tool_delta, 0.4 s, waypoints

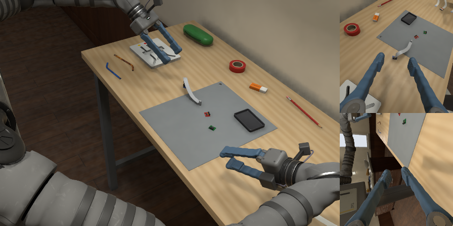R 170 701 637, -66 41 63, 45 89 -11, 26. L 22 688 1102, 66 63 -41, -53 0 -85, 60. Camera 799, 2 66 75, 100 -3 0

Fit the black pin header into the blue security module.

R500500500 L503500497500498500500
